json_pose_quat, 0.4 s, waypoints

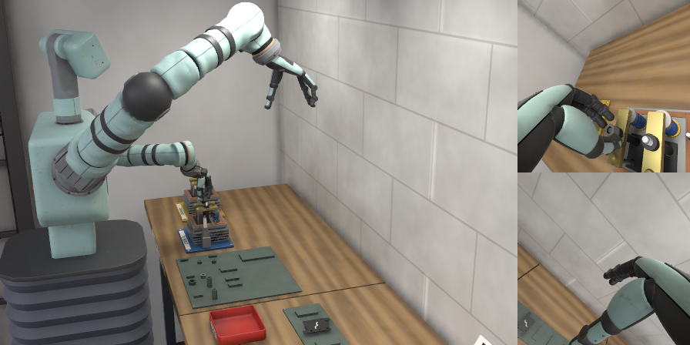R 484 -283 1464, 0 0 -100, 100 0 0, 81, tips 13 -10 103, 18 89 104, 3 90 105. L 379 390 1024, 1 0 -100, -62 -78 0, 21, tips 13 -22 105, 20 -56 106, 5 -56 105. Base. Camera 85 -1639 1756, 22 93 -30, 97 -24 -3
{"right": {"position": [0.484, -0.283, 1.464], "rotation": [0.000, 0.707, 0.707, 0.001], "gripper": 0.081, "thumb": [0.013, -0.010, 0.103], "index": [0.018, 0.089, 0.104], "middle": [0.003, 0.090, 0.105]}, "left": {"position": [0.379, 0.390, 1.024], "rotation": [0.001, -0.944, 0.331, -0.003], "gripper": 0.021, "thumb": [0.013, -0.022, 0.105], "index": [0.020, -0.056, 0.106], "middle": [0.005, -0.056, 0.105]}, "base": [0.000, 0.000, 0.000]}

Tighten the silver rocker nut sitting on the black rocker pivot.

{"left": {"position": [0.378, 0.390, 1.023], "rotation": [0.001, -0.943, 0.332, -0.001], "gripper": 0.010, "thumb": [0.013, -0.028, 0.105], "index": [0.020, -0.050, 0.106], "middle": [0.005, -0.051, 0.105]}}
